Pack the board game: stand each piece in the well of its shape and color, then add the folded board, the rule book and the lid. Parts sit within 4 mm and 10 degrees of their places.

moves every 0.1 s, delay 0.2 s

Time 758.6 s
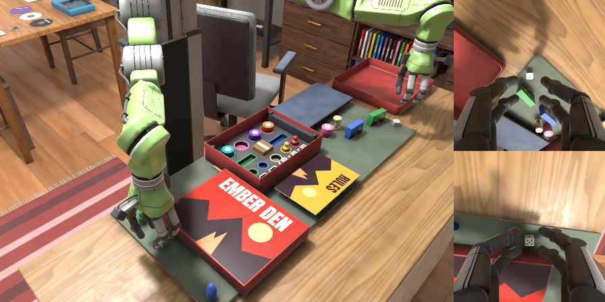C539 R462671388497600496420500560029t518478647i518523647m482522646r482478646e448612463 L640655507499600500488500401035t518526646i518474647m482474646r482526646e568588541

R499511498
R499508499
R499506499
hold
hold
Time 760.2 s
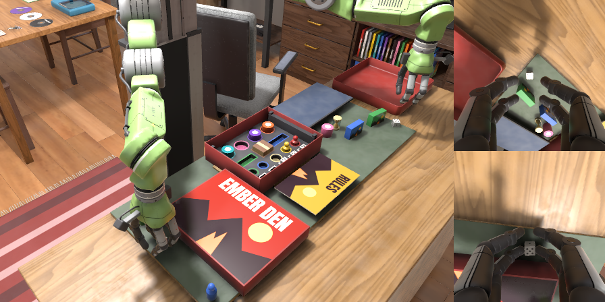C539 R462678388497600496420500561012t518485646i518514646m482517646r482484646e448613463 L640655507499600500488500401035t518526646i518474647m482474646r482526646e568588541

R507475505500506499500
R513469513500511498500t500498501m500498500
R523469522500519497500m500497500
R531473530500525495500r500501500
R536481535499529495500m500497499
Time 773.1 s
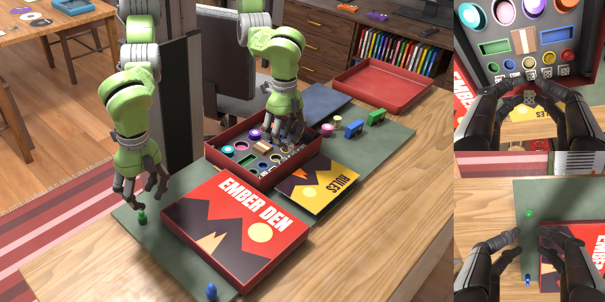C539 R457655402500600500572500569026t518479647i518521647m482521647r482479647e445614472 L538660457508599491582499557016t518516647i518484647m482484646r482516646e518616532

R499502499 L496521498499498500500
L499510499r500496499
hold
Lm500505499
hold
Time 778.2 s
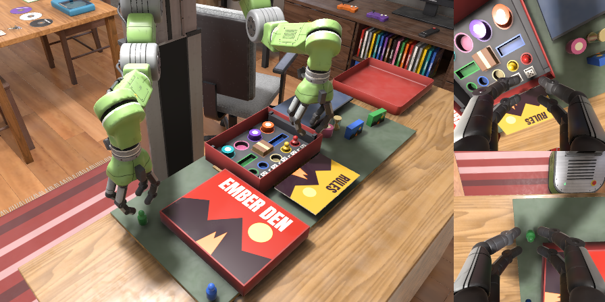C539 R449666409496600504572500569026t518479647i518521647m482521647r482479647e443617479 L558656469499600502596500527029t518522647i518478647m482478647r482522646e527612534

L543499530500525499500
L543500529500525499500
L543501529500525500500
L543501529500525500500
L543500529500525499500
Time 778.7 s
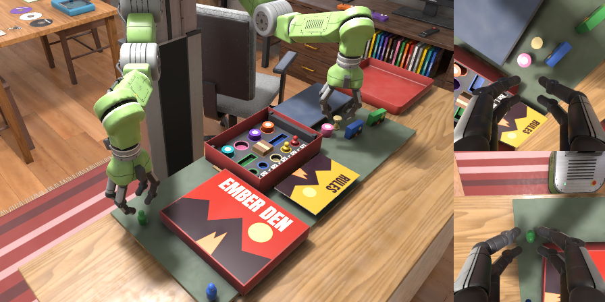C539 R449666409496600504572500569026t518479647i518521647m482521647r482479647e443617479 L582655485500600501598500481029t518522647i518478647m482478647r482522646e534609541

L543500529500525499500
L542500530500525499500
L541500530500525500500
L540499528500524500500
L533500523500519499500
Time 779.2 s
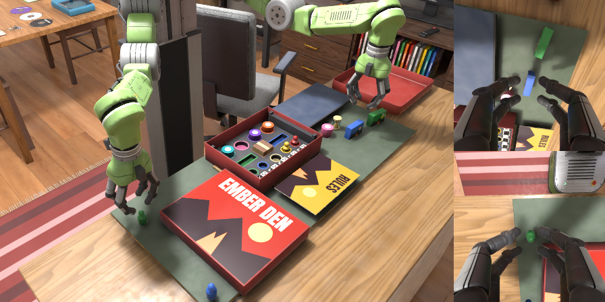C539 R449666409496600504572500569026t518479647i518521647m482521647r482479647e443617479 L608655502500600500576500435029t518522647i518478647m482478647r482522646e543605545

L524500517500514499500
L512499509500509499500
L504499504
hold
hold
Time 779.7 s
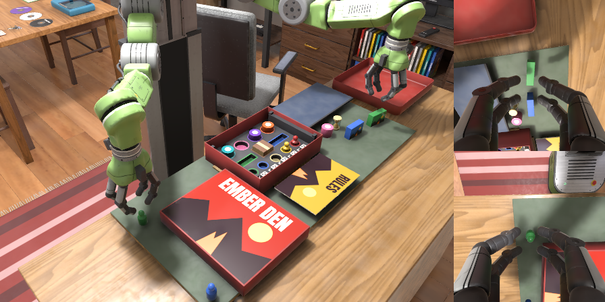C539 R449666409496600504572500569026t518479647i518521647m482521647r482479647e443617479 L622655511500600500555500417029t518522647i518478647m482478647r482522646e552601547

hold
hold
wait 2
L497499501
hold
L497499501
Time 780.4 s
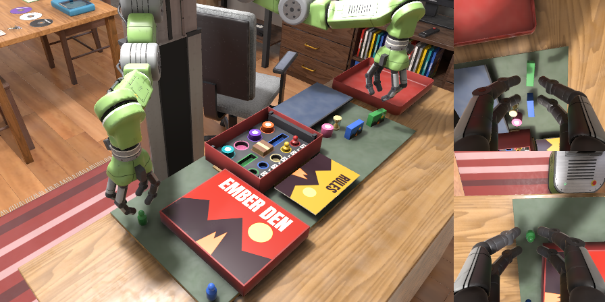C539 R449666409496600504572500569026t518479647i518521647m482521647r482479647e443617479 L622655512500600500556500417029t518522647i518478647m482478647r482522646e552601547

hold
hold
R498509500
R498516502
R497517503
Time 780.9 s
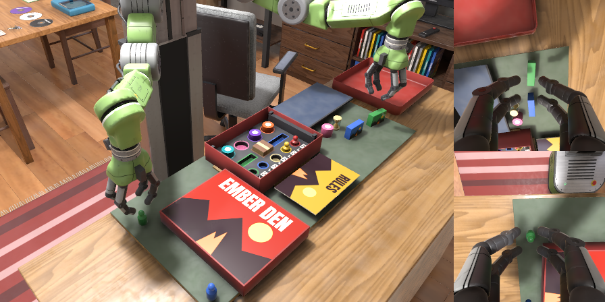C539 R449666409496600504572500569026t518479647i518521647m482521647r482479647e443617479 L622655512500600500556500417029t518522647i518478647m482478647r482522646e552601548

R497515503499501499500
R498512501
R499509500500500500500
R499506498
R499505499
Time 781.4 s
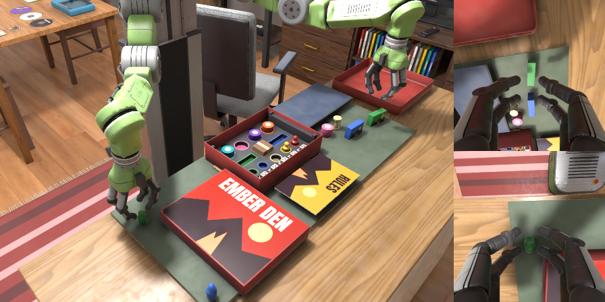C539 R448673411497600504573500569026t518479647i518521647m482521647r482479647e442620481 L622655512500600500556500417029t518522647i518478647m482478647r482522646e552601548

R499504499 L498500499
hold
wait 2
Rt500505500i500494500m500495500r500505500
hold
Rt500505500m500494500r500505500
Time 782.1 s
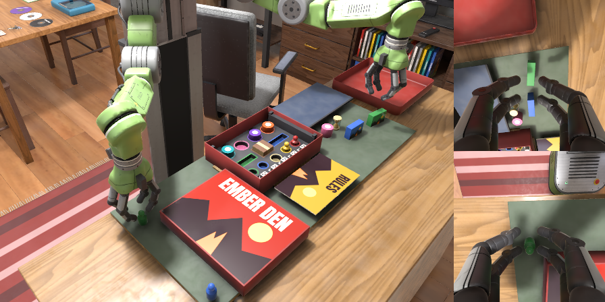C539 R448674411496600504572500569026t518479647i518521647m482521647r482479647e443620481 L622655512500600500556500417029t518522647i518478647m482478647r482522646e552601548

Rt500501499i500498499m500498499r500502499
Rt500507497i500490496m500490496r500510496
Rt500502500i500498500m500498500r500502500
Rt500504499i500493498m500493498r500507498
R499501499t500509496i500486494m500483493r500516493
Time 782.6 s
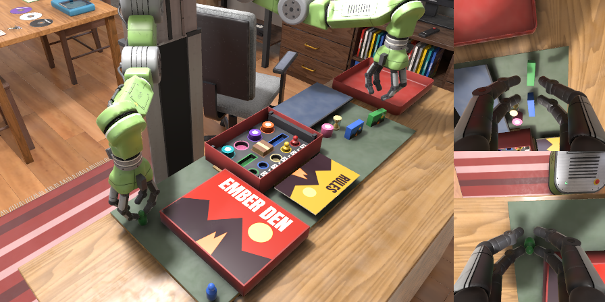C539 R448674411496600504572500569015t518484646i518515646m482515646r482485646e443620481 L622655512500600500556500417029t518522647i518478647m482478647r482522646e552601548

R500495499t500515492i500477488m500475487r500525487
R501488500500501500500t500510495i500485492m500480490r500520490
R506479503500503500500t500494503i500510504m500502501r500499501
R512472507500505500500t500494504m500503502r500498502
R523470512500509500500r500498502
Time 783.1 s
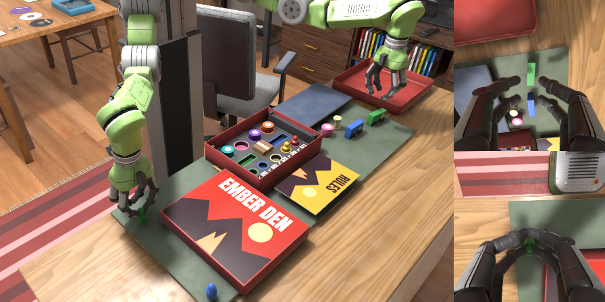C539 R448671411496600504573500568000t518492643i518503642m482511645r482488645e443619481 L622655512500600500556500417029t518522647i518478647m482478647r482522646e552601548

R532474518500514500500i500505502
R539480522498517498500e506492526
R542487524494518496500m500499500r500501500e503499533
R542493525489518493500
R541496526486518490500
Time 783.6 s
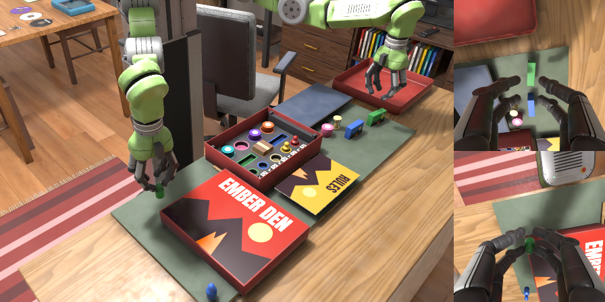C539 R462656419497600501585502553011t518486647i518513646m482515647r482485647e445615487 L622655512500600500556500417029t518522647i518478647m482478647r482522646e552601548

R541498526490518489500r500501499
R541501526498517490500m500499499
R542502524504517491500
R543502523507517494500
R543503523512518500500
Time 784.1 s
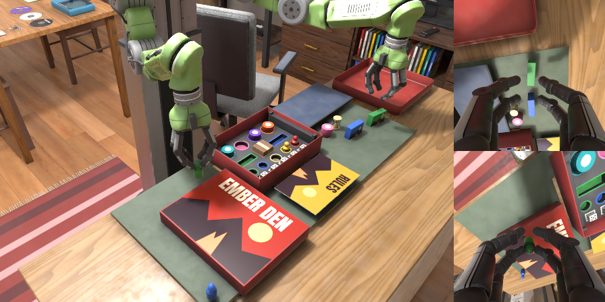C539 R486653432509598483597495523011t518486647i518513646m482514647r482486647e443623501 L622654512500600500556500417029t518522647i518478647m482478647r482522646e552601547

R544504523516518505500m500499500r500501500
R544504523514518505500
R542506523508517503500m500498500
R535516520505514502500
R526526515504511502500
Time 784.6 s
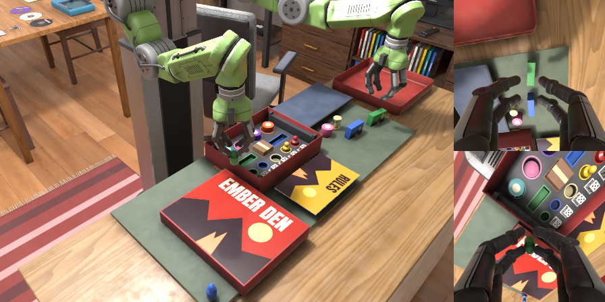C539 R509654445504600500599496489011t518486647i518513646m482514647r482486647e452621492 L622655512500600500556500417029t518522647i518478647m482478647r482522646e552601547

R513531508r500502499
R503530502501502499500
R499520499m500498499
R498509499
Rr500502500
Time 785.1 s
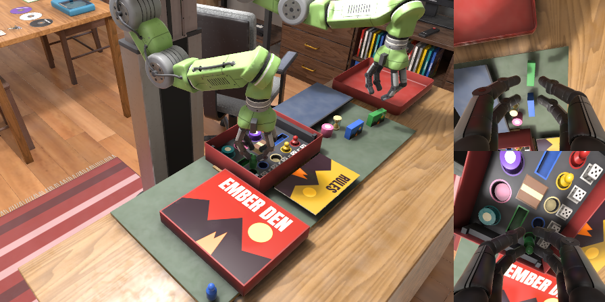C539 R521666452501600505596501473011t518486647i518513646m482514647r482486647e458626490 L622655512500600500556500417029t518522647i518478647m482478647r482522646e552601548

Re505482502
R499502499
R499502499
hold
Rr500503499
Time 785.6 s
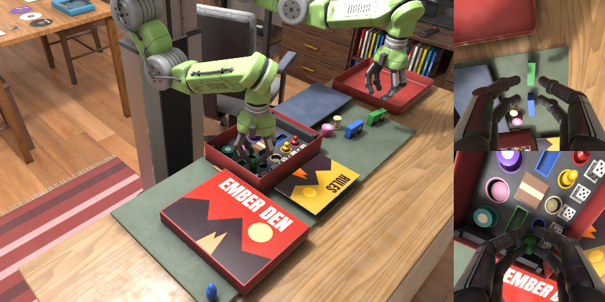C539 R521668452502600505596500473011t518486647i518513646m482513647r482486647e457627491 L622655512500600500556500417029t518522647i518478647m482478647r482522646e552601548

R498504499498500501500
R498506499496501502500
R499509499
R499511499
R498510499
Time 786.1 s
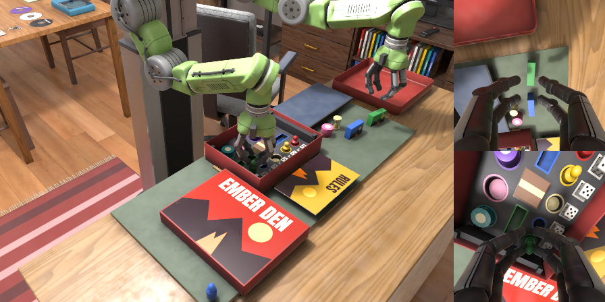C539 R521669451500600502596500472011t518486647i518513646m482514647r482486647e457628491 L622655512500600500556500417029t518522647i518478647m482478647r482522646e552601548

R498507499
R499505499
R499503499
Rr500503499
hold
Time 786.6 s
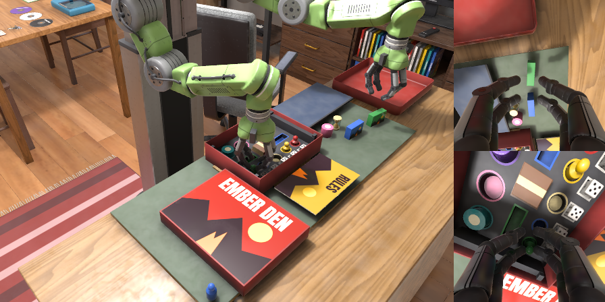C539 R521673451500600502596501472011t518486647i518513646m482514647r482486647e457629492 L622655512500600500556500417029t518522647i518478647m482478647r482522646e552601548

hold
hold
Rm500498499
R498501500r500502498
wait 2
Rr500502499
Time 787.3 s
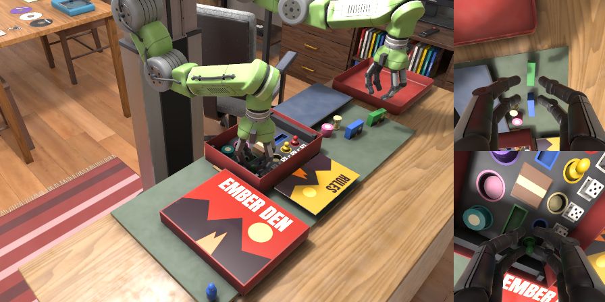C539 R521673451500600502596500472011t518486647i518513646m482514646r482487647e457629492 L622655512500600500556500417029t518522647i518478647m482478647r482522646e552601548

hold
Rr500502500
Rt500497500i500503500m500501500r500499500 L498500500500500501500
Rt500492500i500509500m500508500r500492500 L500500500497500504500
Rm500510500r500491500 L502503500495499507500
L503514500495499507500
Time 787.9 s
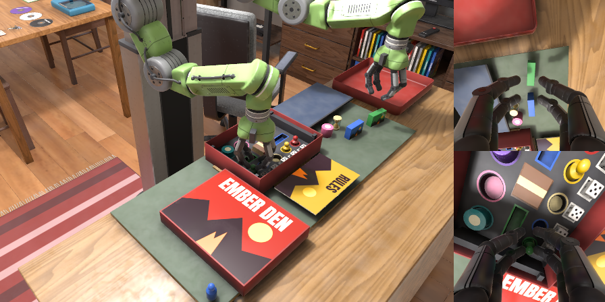C539 R521673451500600502596500472012t518486647i518514647m482514646r482486646e456629492 L622655512500600500556500417029t518522647i518478647m482478647r482522646e552601547

Rm500504500 L502524500497500505500
L499525500498500502500
R498500499500499500500 L498519500
R498495498 L497512500
R497487496 L497506500
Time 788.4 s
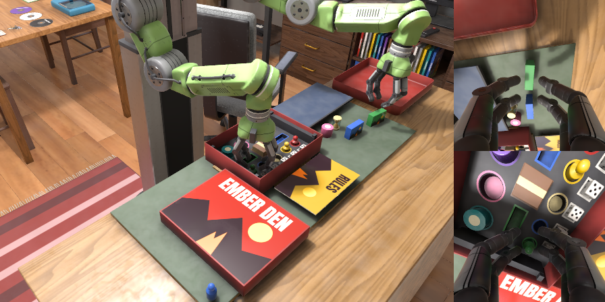C539 R521673452500600502596501472028t518478647i518522647m482523646r482478646e456629492 L624663512489599494556501417029t518522647i518478647m482478647r482522646e557602548

R495479490 L497502500500500500500
R492474481500499500500
R489474467500497500500
R486478457500496501500
R483484452500496501500
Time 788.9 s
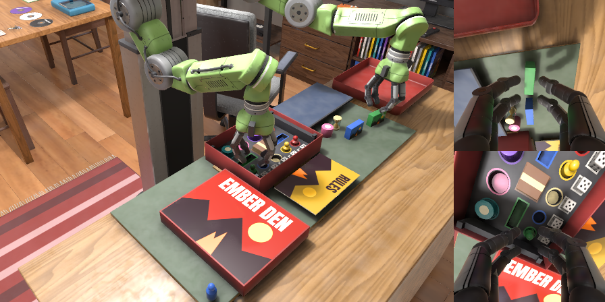C539 R520666449500600501596500473028t518478647i518522647m482523646r482477646e458626489 L623666512490599493556500417029t518522647i518478647m482478647r482522646e557604548

R482489450499496500500
R482494449499495500500
R482497448499495501500 L498500500
R482499448499496500500
R482500449499496500500
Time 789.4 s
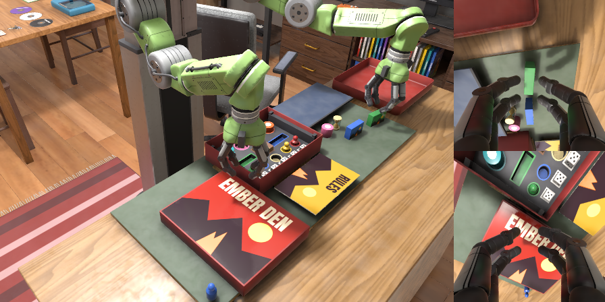C539 R511655423500600501598500481028t518478647i518522647m482523646r482477646e462619476 L623666511490599493556500417029t518522647i518478647m482478647r482522646e557604548

R483501449499495500500
R483502448499495500500
R483502448499495500500
R483502448498495500500
R483502447498496500500
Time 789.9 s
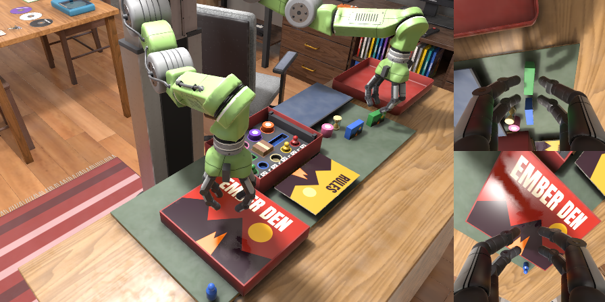C539 R502655396500600501599500489028t518478647i518522647m482523646r482477646e464612458 L623666511490599493556500417029t518522647i518478647m482478647r482522646e557604548

R484502449498496500500
R487502457499496500500
R491502467499497500500
R495502480
R499503490498499499500
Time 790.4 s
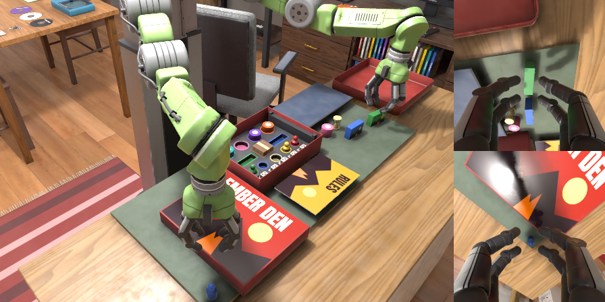C539 R493654370499600501600501497028t518478647i518522647m482523646r482477646e464598439 L623666511490599493556500417029t518522647i518478647m482478647r482522646e557604548

hold
hold
R500502497
hold
L497501500
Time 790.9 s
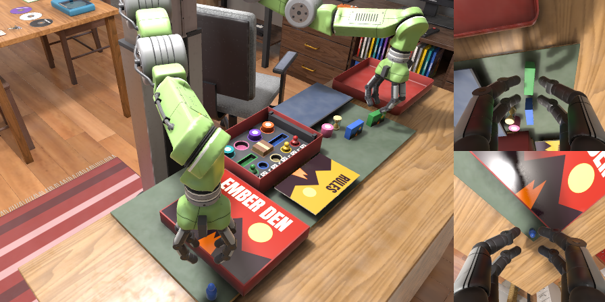C539 R492654366500600499600500499028t518478647i518522647m482523646r482477646e463594435 L623666512490599493556500417029t518522647i518478647m482478647r482522646e557604548

L497506500500501500500
L497511501500502500500
L498513501500502499500
L498512501500502499500
L498509500
L498506500
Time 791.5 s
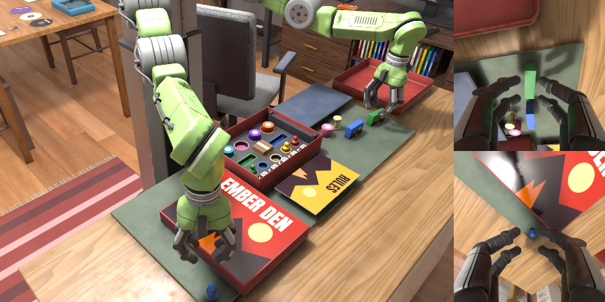C539 R492655365500600499600500499028t518478647i518522647m482523646r482477646e463594435 L623669512489599493555500416029t518522647i518478647m482478647r482522646e557605548

L497503500
L497502500
hold
hold
hold
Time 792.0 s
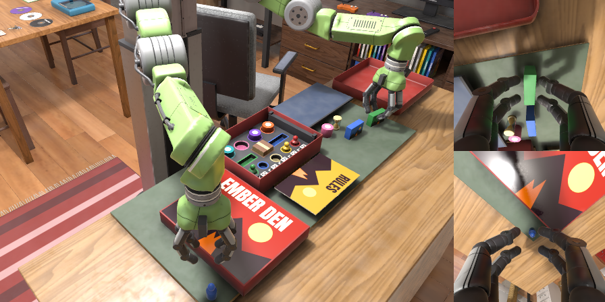C539 R492655365500600499600500499028t518478647i518522647m482523646r482477646e463594435 L623673512490599493554500416029t518522647i518478647m482478647r482522646e557606548

Lt500495500i500505500m500506500r500495500
hold
Lt500495500i500505500
Lt500497499i500505499m500505498r500496499
Lt500491497i500513496m500513495r500488496
Lt500487495i500518492m500519492r500482493
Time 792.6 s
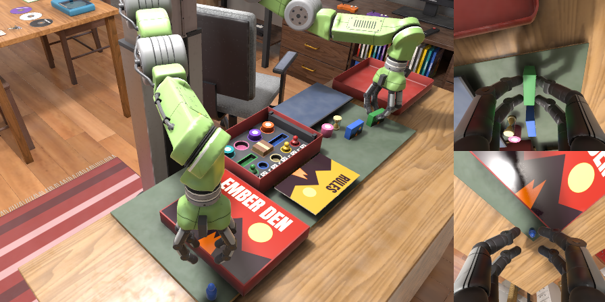C539 R492655365500600499600500499028t518478647i518522647m482523646r482477646e463594435 L623673512490599493554500416020t518517647i518482647m482483647r482518646e557606548

Lt500489496i500516494m500516494r500484494
L497499500t500490496i500514494m500514494r500486494
L496493500t500492497i500512496m500512496r500488496
L495485499i500510496m500511496r500489496
L489475496t500493497m500510496
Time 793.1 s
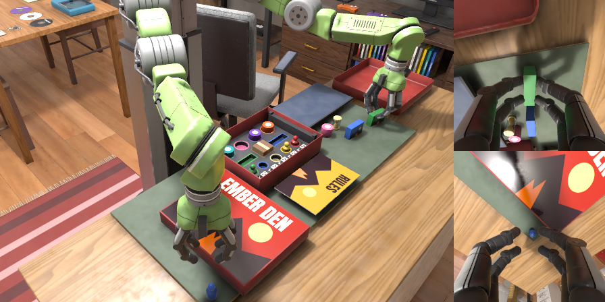C539 R492655365500600499600500499028t518478647i518522647m482523646r482477646e463594435 L623673512490599493554500416015t518516646i518485646m482485646r482516646e557606548

L480470492500499500500i500509497m500509497r500490497
L469470486499498499500t500494498r500491497
L459473481499498499500
L454480478499498499500r500490496
L451485477499498499500
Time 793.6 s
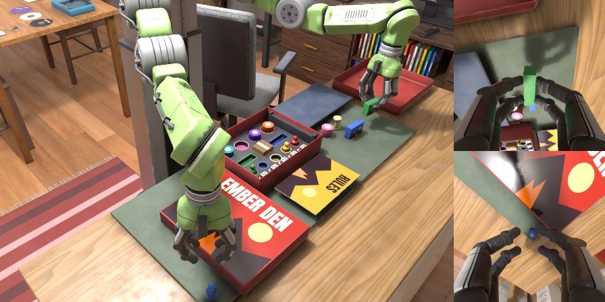C539 R492655365500600499600500499028t518478647i518522647m482523646r482477646e463594435 L614659507492599492556498417016t518516646i518484646m482485646r482516646e551605549

L450490477499498499500
L450493476499497499500
L450496476499497499500i500508497m500508497r500491497
L449497476499498499500
L449498476499498499500r500492497
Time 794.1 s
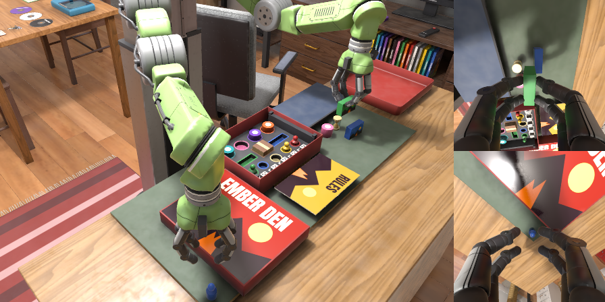C539 R492655365500600499600500498028t518478647i518522647m482523646r482477646e463594435 L589652496496599489559493420016t518516646i518484646m482485646r482516646e535608551

L450499476499497499500
L450501476499497499500
L450502476498498499500
L450503476498498499500
L450504477499498499500
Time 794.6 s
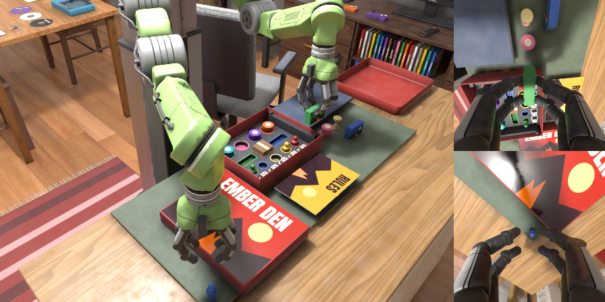C539 R492655365500600499600500499028t518478647i518522647m482523646r482477646e463594435 L565651485500599487562490423016t518516646i518484646m482484646r482516646e524612552

L450505476499498498500
L451506476498497498500
L451508476498497499500
L452511477499498499500
L454517478499498499500
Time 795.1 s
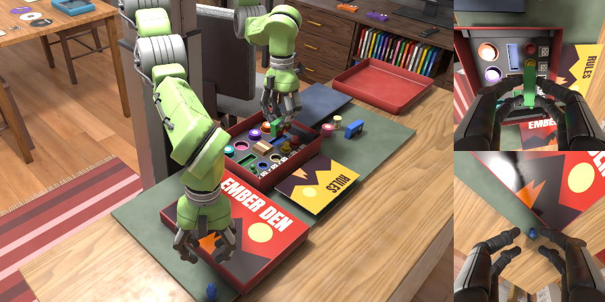C539 R492655365500600499600500499028t518478647i518522647m482523646r482477646e463594435 L539653472504599485565486426016t518516646i518484646m482484646r482516646e517615550

L457522479498498499500
L468525484
L481525491499499500500
L492518496
L497509498
